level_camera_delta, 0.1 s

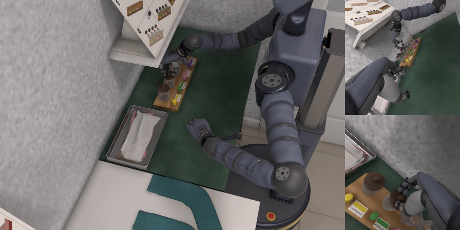R -78 1260 1233, -6 100 -1, -98 -5 17, 23, tips 15 27 124, 24 66 125, 5 66 125, -10 43 60, -22 40 54. L 54 1216 848, -11 94 33, 29 35 -89, 40, tips 15 -19 124, 21 -74 125, 4 -74 126, -13 -75 122, -28 -77 110. Base. Camera 1372, -4 79 61, 100 5 0

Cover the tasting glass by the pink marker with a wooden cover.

R500495500500500500505t500497500i499503500m501503500r500497503l501499504 L500500500500500500499t500499500m500500500l500500500
